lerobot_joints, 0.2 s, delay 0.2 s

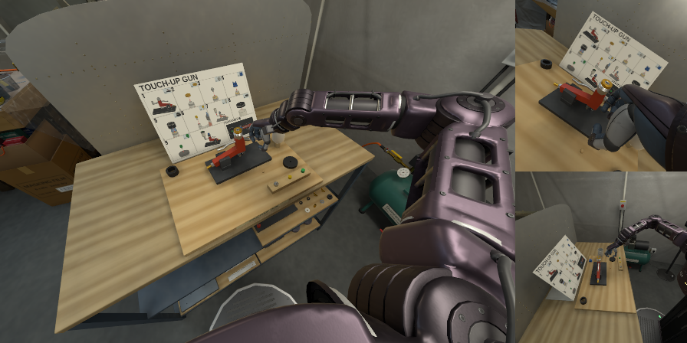R joints 104 59 -108 113 74 -44 50, 517 -151 1011, -1 22 -98, 96 28 5, 13, tips 14 22 90, 15 57 92, 5 37 62, -8 34 55, -18 33 50. Torso joints 664. Base. Camera 124 -26 1380, 61 -20 -77, -31 -95 0
{"j1.pos": 104.4, "j2.pos": 59.2, "j3.pos": -108.2, "j4.pos": 112.9, "j5.pos": 74.4, "j6.pos": -44.0, "j7.pos": 49.5, "grip.pos": 16, "thumb_x.pos": 14.4, "thumb_y.pos": 21.5, "thumb_z.pos": 90.4, "index_x.pos": 14.6, "index_y.pos": 57.3, "index_z.pos": 91.7, "middle_x.pos": 5.3, "middle_y.pos": 36.7, "middle_z.pos": 62.1, "ring_x.pos": -8.1, "ring_y.pos": 33.8, "ring_z.pos": 55.2, "little_x.pos": -18.0, "little_y.pos": 33.0, "little_z.pos": 50.0, "t1.pos": 664.0, "forward.pos": 0.0, "left.pos": 0.0, "turn_left.pos": 0.0}

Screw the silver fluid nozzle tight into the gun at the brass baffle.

{"j1.pos": 102.6, "j2.pos": 66.4, "j3.pos": -113.2, "j4.pos": 118.7, "j5.pos": 76.1, "j6.pos": -39.6, "j7.pos": 27.5, "grip.pos": 17, "thumb_x.pos": 14.4, "thumb_y.pos": 20.7, "thumb_z.pos": 90.6, "index_x.pos": 13.7, "index_y.pos": 57.7, "index_z.pos": 91.5, "middle_x.pos": 5.3, "middle_y.pos": 36.7, "middle_z.pos": 62.2, "ring_x.pos": -8.1, "ring_y.pos": 33.9, "ring_z.pos": 55.3, "little_x.pos": -17.8, "little_y.pos": 33.0, "little_z.pos": 50.1, "t1.pos": 665.6, "forward.pos": 0.2, "left.pos": -0.1, "turn_left.pos": 0.0}
